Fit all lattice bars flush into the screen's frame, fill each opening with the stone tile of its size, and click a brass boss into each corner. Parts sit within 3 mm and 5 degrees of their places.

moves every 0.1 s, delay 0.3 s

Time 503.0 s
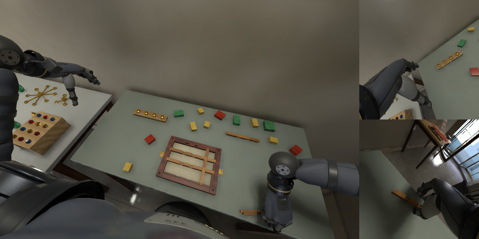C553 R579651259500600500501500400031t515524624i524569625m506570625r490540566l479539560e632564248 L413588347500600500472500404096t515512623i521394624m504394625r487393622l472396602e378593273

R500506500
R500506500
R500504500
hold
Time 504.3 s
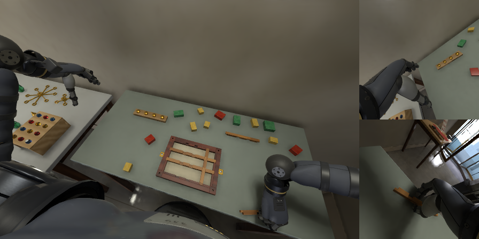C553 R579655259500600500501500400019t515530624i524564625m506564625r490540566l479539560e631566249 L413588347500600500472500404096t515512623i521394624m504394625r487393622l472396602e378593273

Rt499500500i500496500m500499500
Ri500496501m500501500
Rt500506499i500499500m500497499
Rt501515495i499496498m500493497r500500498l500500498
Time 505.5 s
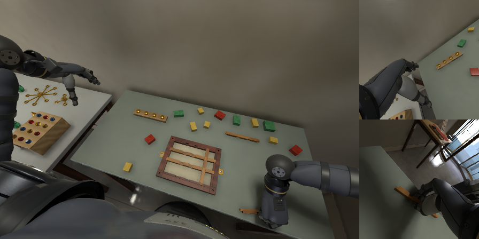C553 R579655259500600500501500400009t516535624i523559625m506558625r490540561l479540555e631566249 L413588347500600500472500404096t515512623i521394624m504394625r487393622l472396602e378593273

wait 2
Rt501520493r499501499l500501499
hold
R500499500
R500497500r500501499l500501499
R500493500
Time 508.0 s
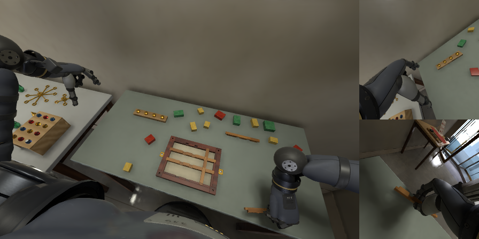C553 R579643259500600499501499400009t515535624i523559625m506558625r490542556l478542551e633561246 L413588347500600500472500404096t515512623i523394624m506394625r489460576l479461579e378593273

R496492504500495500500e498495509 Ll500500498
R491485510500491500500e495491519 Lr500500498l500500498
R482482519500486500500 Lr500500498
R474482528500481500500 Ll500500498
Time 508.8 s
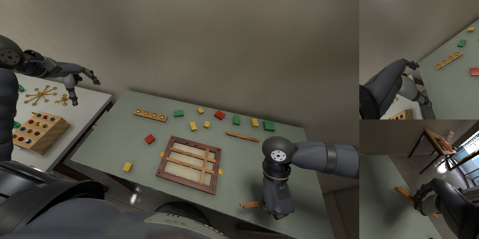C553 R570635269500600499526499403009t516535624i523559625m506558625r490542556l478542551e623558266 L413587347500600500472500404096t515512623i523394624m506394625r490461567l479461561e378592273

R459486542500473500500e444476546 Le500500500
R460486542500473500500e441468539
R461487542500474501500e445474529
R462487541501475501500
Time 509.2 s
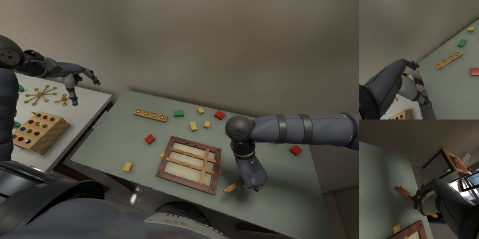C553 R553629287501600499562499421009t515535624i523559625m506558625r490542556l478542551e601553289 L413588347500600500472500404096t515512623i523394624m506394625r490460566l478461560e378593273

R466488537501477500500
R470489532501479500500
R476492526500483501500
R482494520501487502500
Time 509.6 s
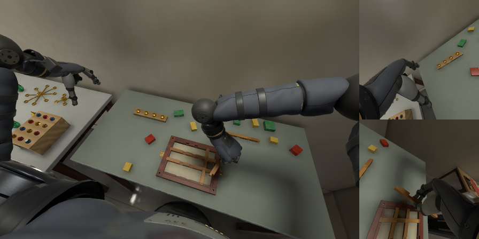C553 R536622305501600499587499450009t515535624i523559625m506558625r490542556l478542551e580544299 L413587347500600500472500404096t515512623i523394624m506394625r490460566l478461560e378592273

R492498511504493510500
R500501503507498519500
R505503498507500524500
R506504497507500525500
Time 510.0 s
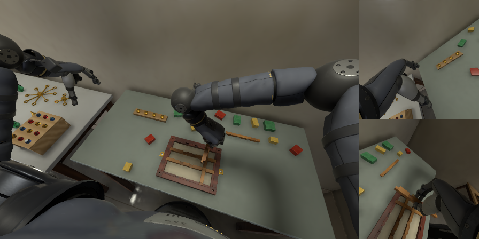C553 R526619316498600500596502472009t515535624i523559625m506558625r490542556l478542551e574543301 L413587347500600500472500404096t515512623i523394624m506394625r490460566l478461560e378592273

R505504498507500525500e551516477
R503504499507500524500e549520474
R503505499507500524500
R504505499507501524500t500520493i499491497r500501500
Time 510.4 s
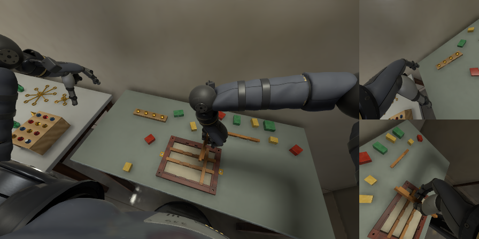C553 R526620316464593510589537474009t515535624i523559625m506558625r490542556l478542551e594547293 L413587347500600500472500404096t515512623i523394624m506394625r490460566l478461560e377592273

R504505498507501524500
R503506499507500524500
R502506499507500524500
R502505499507500523500
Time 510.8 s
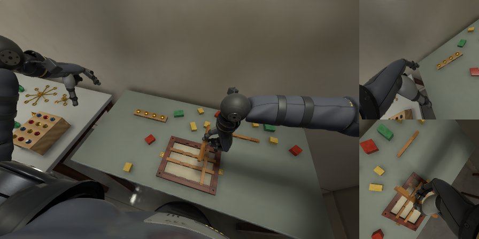C553 R527622316434572519569569479009t515535624i523559625m506558625r490543556l478542551e613557279 L413588347500600500472500404096t515512623i523394624m506394625r490460566l478461560e378593273

R502503499505500514500
R501501500502500505500
hold
hold
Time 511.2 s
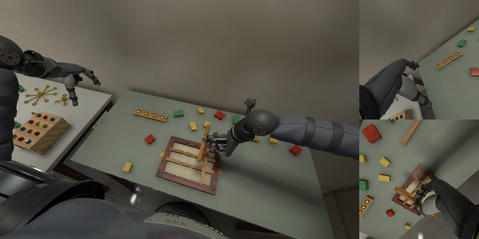C553 R527624316414544525542590487009t515535624i524559625m507558625r490543556l478542551e623566265 L413588347500600500472500404096t515512623i523394624m506394625r490460566l478461560e378593273

L508501496500508500500t500496501i500507501m500504500
L519502492500516500500t500488501i500515501m500512500
L528503489500523500500i501514501m500512500
L533505487500527500500t500487500i501511500m500512500
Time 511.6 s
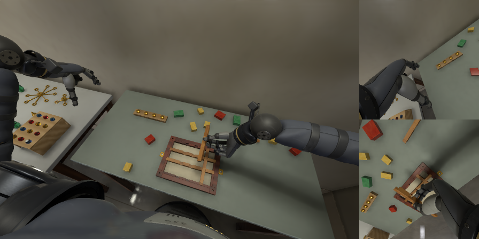C553 R527623316413543525541591488009t515535624i524559625m507558625r490543556l478542551e624566265 L413588347500600500471500404096t515512623i523395624m506394625r490460566l478461560e378593272

L536506485500529500500t500488500i500511500m500512500
L538506484500530500500t500487500i500511500m500512500
L541505483500530499500t500487500i500511500m500512500
L544505482500530499500t500488500i500510500m500512500
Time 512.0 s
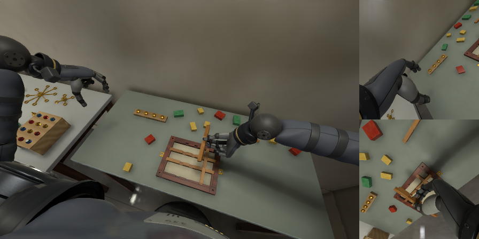C553 R527623316413543525541590488009t515535624i524559625m507558625r490543556l478542551e623566265 L426590342500600500439500421073t515497624i524412626m506408625r490460566l478461560e378593274

L547506481500530500500t500491500i500505500m500507500
Rt501520493m499488494 L550507480500530500500t500498500i500504500m500505500
L552507479499528499500t500498500m500503500e514499531
L554507478499526499500t500498499i500504499m500503499r500500499l500500499e526510537
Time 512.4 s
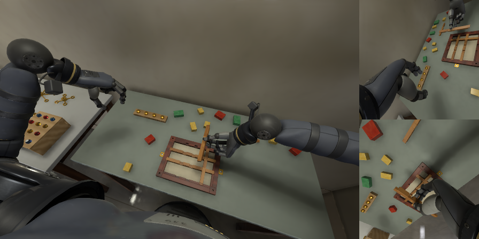C553 R527623316413543525541590488009t515535624i524559625m507558625r490543556l478542551e623566265 L444592335499600500411500455043t515482624i524426626m506424625r490460566l478461560e379589281

L555508478500524499500t501487497i499507498m500507498r500500497l501499498e535517538
L555507479500521499500t500498500i500501500m500501500r500500499l501500500e542519537
L555507478500518499500t500492499i500503500m500504499r500500499l500500499e547519534
L554507478500515499500t499506502i500496501m500497501r500500502l500500501e549518530
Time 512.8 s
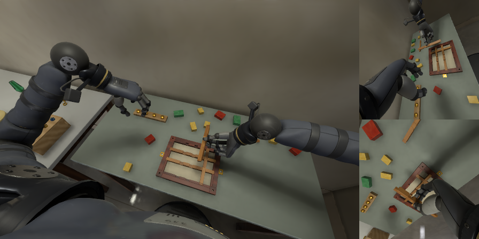C553 R527623316413543525541590488009t515535624i524559625m506558625r490543556l478542551e624566265 L467595326499600500400499495035t515478624i524429625m506428625r490460566l478461560e389591296

L552507478500512499500r500500501e549515525
L550506479500509500500e548512521
L545506481500506500500t500502500e544510515
L539505484500504499500
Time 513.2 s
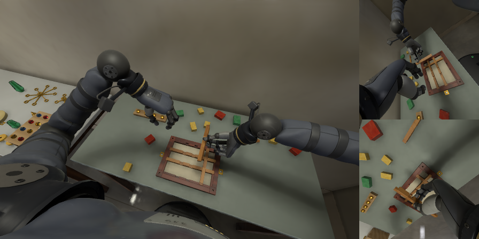C553 R527623316413543525541590488009t515535624i524559625m506558625r490543556l478542551e623566265 L490598316500600500402500521029t515474624i523431625m506430625r490460565l479461559e410598309

L532504487
L524504490499501498500
L512506494496500489500
L501508499493500480500
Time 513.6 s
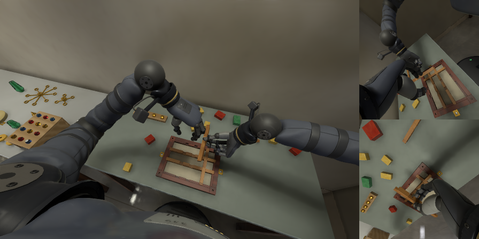C553 R527623316413543525541590488009t515535624i524559625m506558625r490543556l478542551e623566265 L509601309499600500404499530035t515478624i523428625m506428625r490460566l479461560e427602315

L494509501491500476500
L495510501491500477500
L500514500494500486500
L506517499
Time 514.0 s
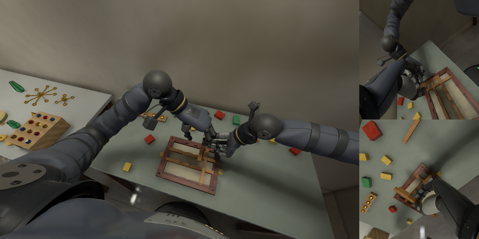C553 R527623316413543525541590488009t515535624i524559625m506558625r490543556l478542551e623566265 L514604307519598493407520529035t515478624i523428625m506428625r490460566l479461560e419610304

L509519497
L508519497e504509489
L506518497e504509489
L506518497
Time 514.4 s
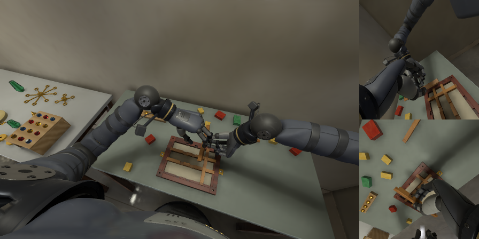C553 R527623316413543525541590488009t515535624i524559625m506558625r490543556l478542551e623566265 L515610306535593486411538527035t515478624i523428625m506428625r490460566l479461560e416616295

L507519497
L507517497
Rt502520492 L504510498
hold
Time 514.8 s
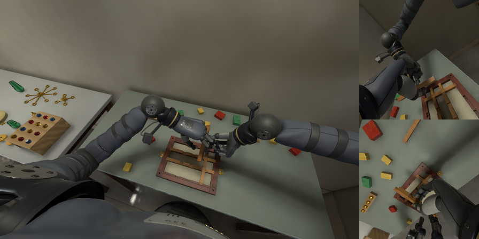C553 R527623316413543525541590488009t515535624i524559625m506558625r490543556l478542551e624566265 L518618305535593486411538527035t515478624i523428625m506428625r490460566l479461560e418619291

L500500500
R500500500
L500500500t500496500i500504500m500504500
Lt500495500i500505500
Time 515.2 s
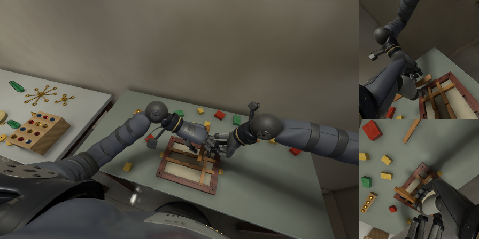C553 R527623316413543525541590488009t515535624i524559625m506558625r490543556l478542551e623566265 L520622304535593486411537527035t515478624i523428625m506428625r490460566l479461560e418620290

Lt500495500i500505500m500505500
Lt500496500i500505500m500505500
Lt500496500i500505500m500505500
Lt500496500i500505500m500505500
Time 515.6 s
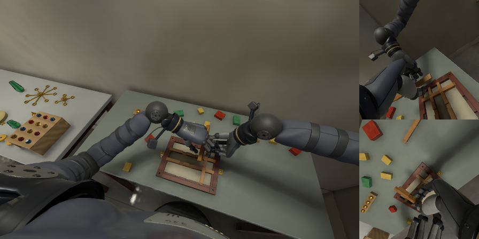C553 R527624316413543525541590488009t515535624i524559625m506558625r490543556l478542551e623566265 L520622304535593486411537527027t515474624i523432625m506432625r490460566l479461560e418620290

Lt500496500i500505500m500505500
Lt500496500i500505500m500505500
Lt500496500i500505500m500505500
Lt500501500i500506500m500505500
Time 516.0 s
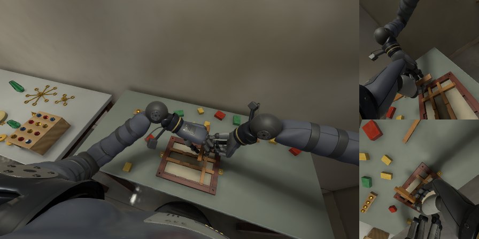C553 R527624316413543525541590488009t515535624i524559625m506558625r490543556l478542551e623566265 L520622304535593486411537527017t515470624i523438625m506438625r490460566l479461560e418620290

Lt500496499i500502499m500501499
Lt501486495i499505497m500504497r500500498l500500498
Lt502477492i498507496m500507496r500500497
Lt503478492i498509496m500509496l501500497
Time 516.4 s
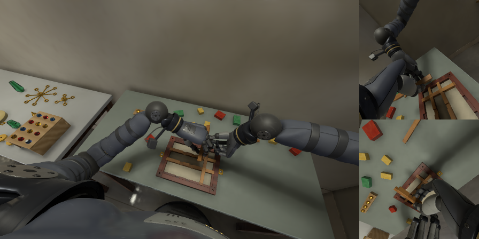C553 R527624316413543525541590488009t515535624i524559625m506558625r490543556l478542551e623566265 L520622304535593486411537527012t515470625i524443626m506442626r490460566l479461560e418620290

Lt502480493i498510497r500500497
Lm499509496r500500497l501499498
Ll500500498
Li499510496r500500497l500500498
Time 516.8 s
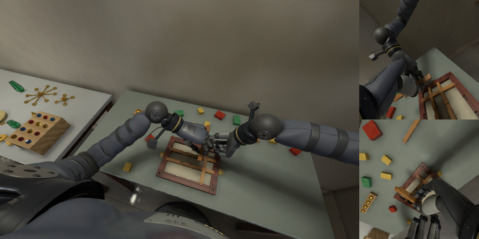C553 R527623316413543525541590488009t516535624i524559625m506558625r490543556l478542551e623566265 L520622304535593486411537527009t515466624i523442625m507442625r490460563l479461557e418620290

Rt501519493
Lr500499497l500499498
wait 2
Lr499499498l500499498
hold
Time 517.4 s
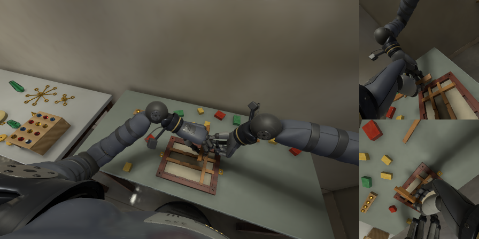C553 R527623316413543525541590488009t516535624i524559625m506558625r490543556l478542551e623566265 L520622304535593486411537527009t515466624i524443625m506442625r490459558l479459553e418620290

hold
Lt503480493r500498499
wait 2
Rt501510497i499495498m499494497
Rt501500500i500499500m500499500
Rt500499500i500502500m500501500
Rt500498500i500503500m500503500
Rt500497500i500504500m500504500
Rt500492500i500508500m500509500r500499502l500499501
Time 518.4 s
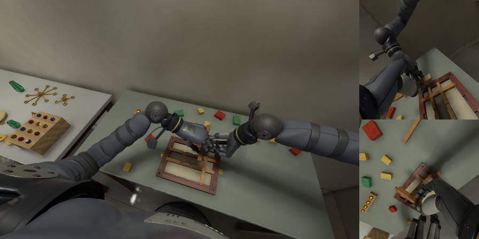C553 R527624316413543525541590488011t516533625i524560625m506559626r490543556l478542551e623566265 L520622304535593486411537527009t515466624i524443625m506442625r490457556l478459551e418620290

Rt500490500i500509500m500511500r500500504l501498504
Rr500499504l500499503
Rl501498505
Rm500501500r500497504l500500503
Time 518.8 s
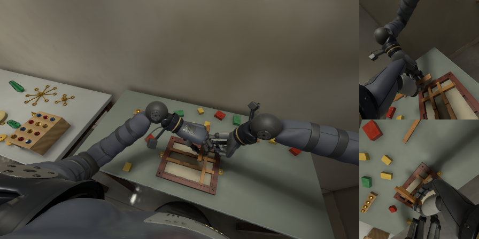C553 R527623316413543525541590488023t516528625i524566625m506566626r490543557l478542551e623566265 L520622304535593486411537527009t515466624i524443625m506442625r490457556l478459551e418620290

Rr500498504l500500503
Rr500499504l500500502
Rr500500502
Rr500500502
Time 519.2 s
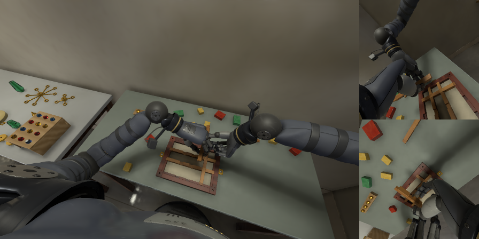C553 R527623316413543525541590488034t515522624i524571625m506572626r490540562l478540557e623566265 L520622304535593486411537527009t515466624i524443625m506442625r490457556l478459551e418620290

Rl501500501
hold
R505497498l500499501
R514493495l500499501
R522489494
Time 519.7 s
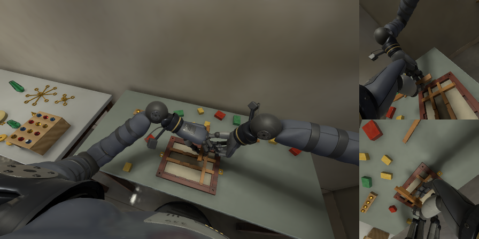C553 R527623316413543525541590488035t515522624i524571625m506572626r490540566l479540559e623566265 L520622304535593486411537527009t515466624i524443625m506442625r490457556l478459551e418620290

R524488493
R523489493
R523489493e511489478
R517489495498500495500
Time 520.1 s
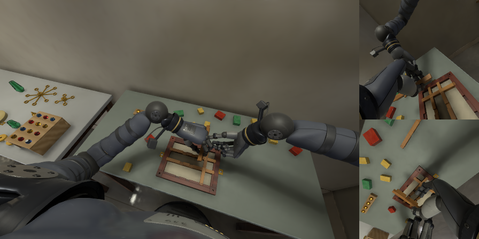C553 R535620314413543525541590488035t515522624i524571625m506572626r490540566l479539560e628563257 L520622304535593486411537527009t515466624i524443625m506442625r490457556l478459551e418620290

R506491498495500485500
R499493501493499478500
R496494502493500475500
R496493502493500475500
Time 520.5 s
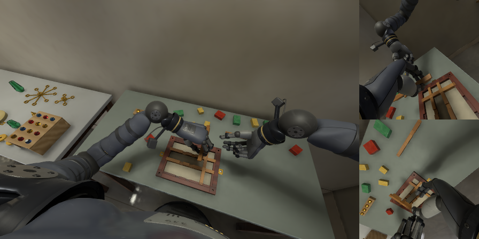C553 R542615312418552524549586485035t515522624i524571625m506572626r490540566l479539560e630557255 L520622304535593486411537527009t515466624i524443625m506442625r490457556l478459551e418620290

R496493501493500476500
R497493500493500476500
R497494501493500475500e460477539
R496495502493500476500
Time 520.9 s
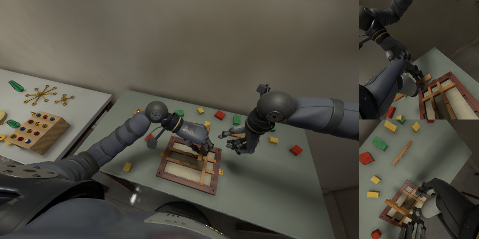C553 R542613312442580517576560477035t515522624i524571625m506572626r490540566l479539560e619548273 L520622304535593486411537527009t515466624i524443625m506442625r490457556l478459551e418620290

R495495502493500476500e455482532
R495495501493500476500e449477529
R495496500493500476500e448474524
R497497500494500481500e458482516
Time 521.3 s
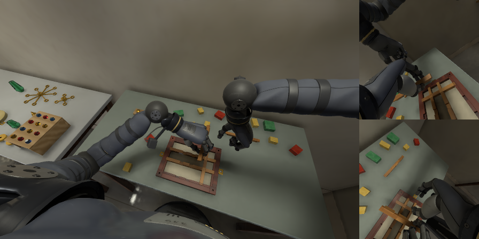C553 R542612312474596507593527473035t515522624i524571625m506572626r490540566l479539560e601540288 L520622304535593486411537527009t515466624i524443625m506442625r490457556l478459551e418620290

hold
hold
R502500500
hold
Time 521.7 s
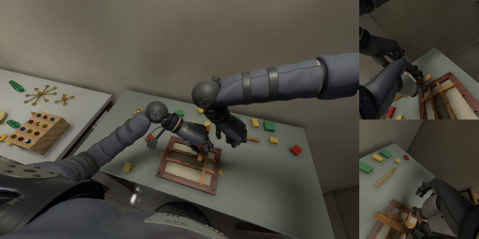C553 R542610312501600499596499472035t515522624i524571625m506572626r490540566l479539560e585532295 L520622304535593486411538527009t515466624i524443625m506442625r490457556l478459551e419620290

R504500498
R512501494500501500500
R524502489e519495490
R535503485500502500500e523484484
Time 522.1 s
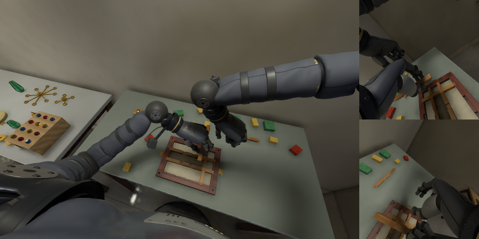C553 R542610312500600499596500472035t515522624i524571625m506572626r490540566l479539560e585532295 L520622304535593486411537527009t515466624i524443625m506442625r490457556l478459551e418620290

R543504481500503500500e529485479
R548505478500503500500e539492473
R552505477500503500500
R554505477500503500500
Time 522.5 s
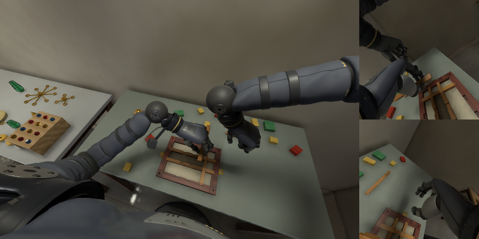C553 R556612306500600500595500469035t515522624i524571625m506572626r490540566l479539560e595528289 L520622304535593486411537527009t515466624i524443625m506442625r490457556l478459551e418620290

R555505476500503500500
R554505476500503499500e542508453
R554504476500503499500
R554504476500504499500
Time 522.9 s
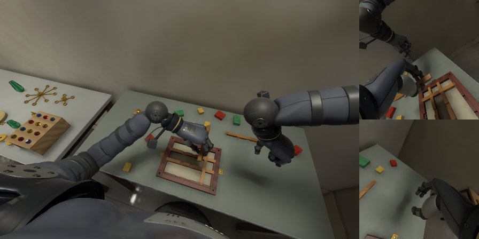C553 R579614296499600500594500465035t515522624i524571625m506572626r490540566l479539560e615528272 L520622304535593486411538527009t515466624i524443625m506442625r490457556l478459551e418620290

R553505476500504499500
R552505477500503499500e526522439
R549504479499502499500e520527441
R544504481499503499500e514526446
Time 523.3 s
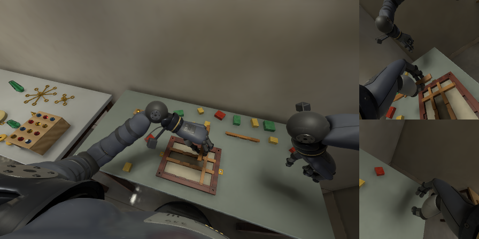C553 R603616285500600500592500460035t515522624i524571625m506572626r490540566l479539560e631533248 L520622304535593486411538527009t515466624i524443625m506442625r490457556l478459551e418620290

R537503485e508523455
R530503488500502499500e504519464
R520502491e501514476
R509500496
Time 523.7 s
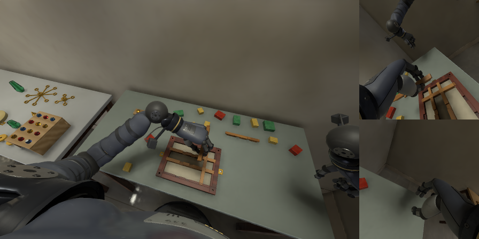C553 R622619277500600499590500457035t515522624i524571625m506572626r490540566l479539560e637545224 L520622304535593486411537527009t515466624i524443625m506442625r490457556l478459551e418620290

hold
hold
hold
L502499499504500509500
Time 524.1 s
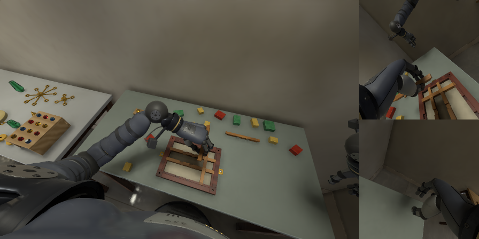C553 R627618275500600500590500456035t515522624i524571625m506572626r490540566l479539560e637548218 L520622304535593486411537527009t515466624i524443625m506442625r490457556l478459551e418620290

L503499498508500520500
L504499499510500524500
L504499499509500522500
L502499499506500514500
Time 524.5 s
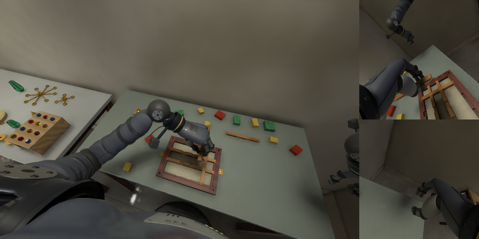C553 R627618275500600499590499456035t515522624i524571625m506572626r490540566l479539560e638547218 L520622304521597491407523529009t515466624i524443625m506442625r490457556l478459551e423617296

hold
hold
Li497511496
L502500500500499500500
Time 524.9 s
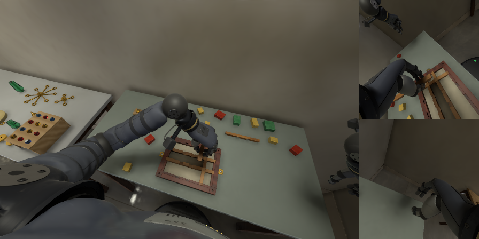C553 R627619275500600499590500456035t515522624i524571625m506572626r490540566l479539560e637547218 L520622304500600500405500530009t515466624i524443625m506442625r490457556l478459551e430613305

L510503498
L520506496500498500500
L531509494500496500500
L540512492500495500500
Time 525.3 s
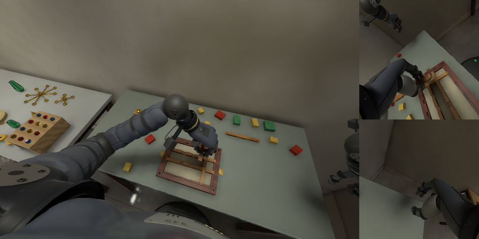C553 R627618275500600499590499456035t515522624i524571625m506572626r490540566l479539560e638547218 L522622304500600500404500529009t515466624i523442625m506442625r490457556l478459551e432613305

L548515490500494500500e541509491
L553518489500493499500
L552524489500493499500
L546530490501493500500
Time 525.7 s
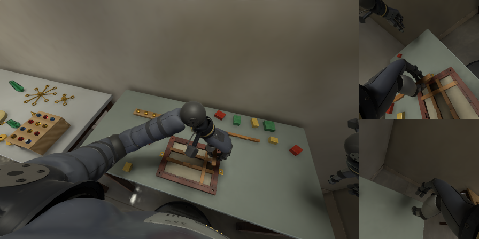C553 R627618275500600499590499456035t515522624i524571625m506572626r490540566l479539560e638547218 L538627301499600500403499522009t515466624i523442625m506442625r490457556l478459551e446617304

L529536494501494499500
L513540497
L502537500500499499500
L499530500
